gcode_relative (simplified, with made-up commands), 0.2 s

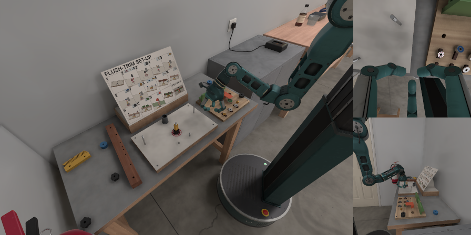R 407 1 89, -1 0 -100, -82 -57 1, 25, tips 0 -23 137, 17 10 137, -17 10 137. Base. Camera 340 663 709, 27 -63 -72, -94 -35 -5

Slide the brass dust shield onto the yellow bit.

G91 G1 X-19.7 Y-19.6 Z-11.1 A0.2 B-0.2 C0.0 S14.3
M100 (thumb) 0.0 3.1 -2.5
M100 (index) -3.3 -2.0 -2.5
M100 (middle) 4.0 -2.1 -3.0
